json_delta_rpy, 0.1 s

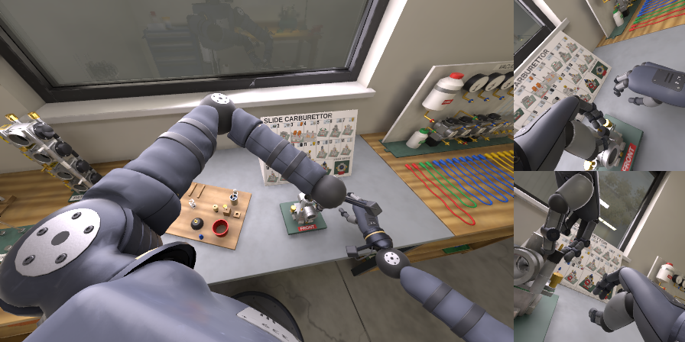R 566 -48 73, 50 51 -70, 63 34 70, 23, tips 15 28 124, 24 66 125, 6 66 126, -10 40 66, -21 39 60. L 487 23 129, 0 0 -100, -99 -11 0, 20, tips 16 -30 124, 24 -64 125, 7 -64 125, -10 -40 60, -22 -40 54. Base. Head 32 48. Camera 117 42 631, 56 36 -74, 54 -84 0

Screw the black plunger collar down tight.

{"left": {"position": {"x": 0.3, "y": -0.3, "z": -0.2}, "rotation": {"roll": 0.0, "pitch": -0.3, "yaw": 4.4}, "grip": 0.21, "ring": {"ring_x": -0.2, "ring_y": -0.4, "ring_z": 1.5}}}
